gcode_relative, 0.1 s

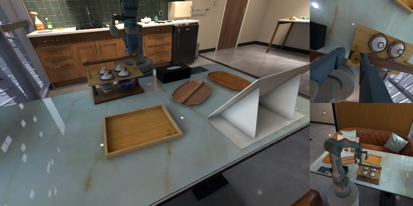R 289 -210 967, -4 -10 -99, -32 -94 11, 42. Base. Camera 988 -703 1187, -60 57 -56, 71 71 -3

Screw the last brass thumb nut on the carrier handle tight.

G91 G1 X-0.6 Y-1.1 Z7.0 A0.0 B0.1 C0.5 S41.7
